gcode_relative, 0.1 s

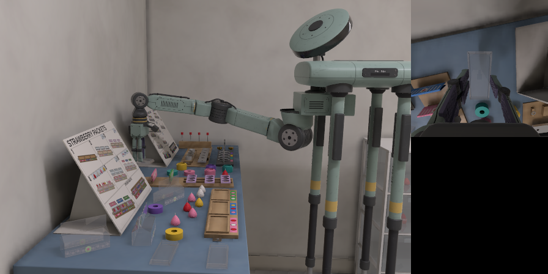R 885 -75 77, 1 -1 -100, -19 -98 1, 43. Base. Camera 494 1600 447, 6 -98 -16, -100 -6 1

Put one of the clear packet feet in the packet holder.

G91 G1 X-18.0 Y5.5 Z1.9 A-0.2 B-0.3 C3.9 S39.6
